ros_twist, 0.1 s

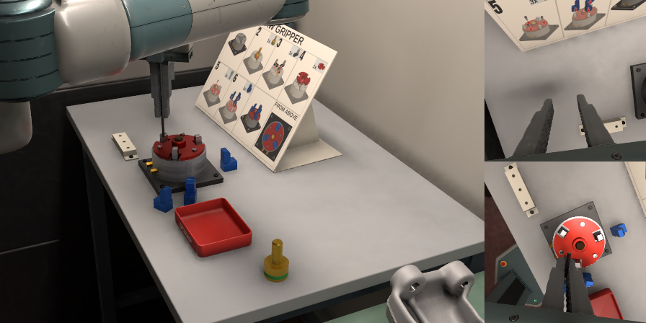R 483 151 163, 0 0 -100, 72 -70 0, 4. L 629 379 147, 0 0 -100, -27 -96 0, 39. Base. Camera -148 -961 735, 53 70 -48, 80 -60 1

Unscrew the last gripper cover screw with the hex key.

right_twist: {linear: {x: 0.016, y: -0.018, z: -0.012}, angular: {x: -0.01, y: 0.00, z: -2.05}}
right_gripper: {position: 0.000}
left_twist: {linear: {x: 0.000, y: 0.000, z: 0.000}, angular: {x: 0.00, y: 0.00, z: 0.00}}
left_gripper: {position: 0.039}
cmd_vel: {linear: {x: 0.000, y: 0.000}, angular: {z: 0.00}}
